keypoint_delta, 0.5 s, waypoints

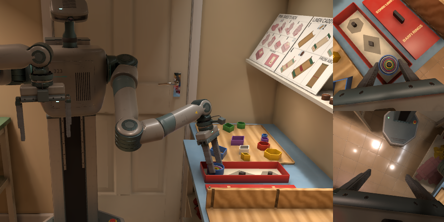R -376 420 1044, 0 100 0, 95 0 32, 128. L 233 650 1321, 29 94 -17, -50 0 -87, 71. Base. Camera 694, 1 30 95, 100 -4 0

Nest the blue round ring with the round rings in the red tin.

R500500500 L500511500504501506498500495 B500500500
